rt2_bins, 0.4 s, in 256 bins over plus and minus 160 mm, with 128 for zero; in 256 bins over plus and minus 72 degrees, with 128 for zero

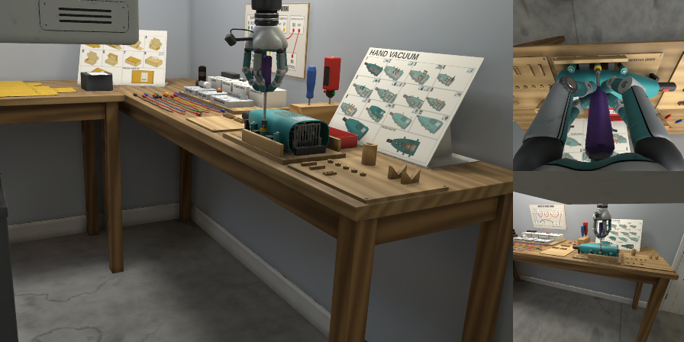R 597 269 1023, 5 2 -100, 82 58 5, 19, tips 0 -19 145, 19 -6 146, 11 14 145, -10 13 144, -16 -5 145. Base. Camera -69 -916 1179, 46 84 -27, 88 -47 4

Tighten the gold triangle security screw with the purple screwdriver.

0 128 129 128 128 128 202 249 128 128 128 128 128 128 128 128 128 128 129 129 128 128 128 128 128 128
